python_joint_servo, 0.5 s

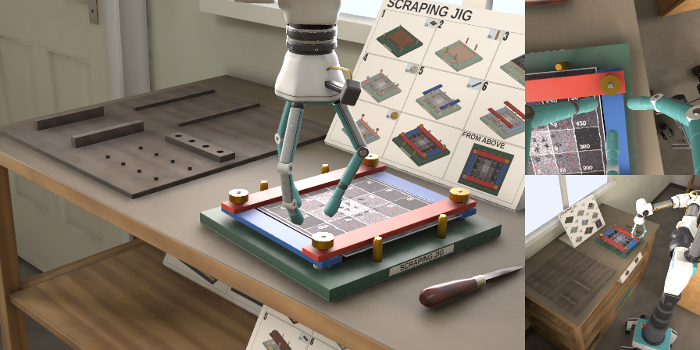R joints 52 106 -62 130 91 -75 -96, 330 -523 90, 0 0 -100, -53 85 0, 41, tips 0 -27 200, 23 13 199, -23 13 199. Torso joints 372. Base. Camera -529 -984 508, 80 49 -36, 52 -85 0
arm.servo_j([0.902, 1.853, -1.081, 2.266, 1.584, -1.315, -1.675])
arm.gripper.move(0.041)
arm.move_thumb(0.000, -0.027, 0.200)
arm.move_index(0.023, 0.013, 0.199)
arm.move_middle(-0.023, 0.013, 0.199)
torso.move(0.372)
base.move(0.000, 0.000, 0.000)

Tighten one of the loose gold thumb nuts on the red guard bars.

arm.servo_j([0.861, 1.883, -1.128, 2.214, 1.577, -1.234, -2.610])
arm.move_thumb(0.000, -0.026, 0.200)
arm.move_index(0.024, 0.013, 0.200)
